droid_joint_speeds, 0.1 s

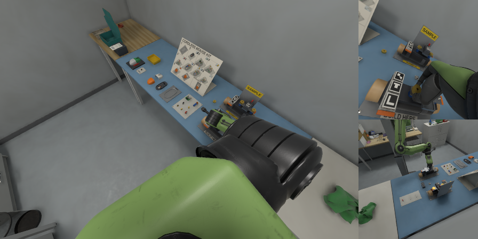R joints -29 41 119 -100 112, 249 -429 133, 0 -2 -100, -8 -100 2, 10, tips 14 29 124, 15 65 125, 7 45 70, -10 42 62. Torso joints 872. Base. Camera 104 -36 809, 40 -26 -88, -54 -84 0

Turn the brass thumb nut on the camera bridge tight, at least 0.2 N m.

[-0.01, 0.01, 0.00, 0.01, 0.01, 0.84, -0.003, -0.007, 0.010, 0.006, 0.016, 0.001, 0.000, 0.000, 0.000, 0.000, 0.000, 0.000, 0.000, 0.000, 0.000, 0.00]
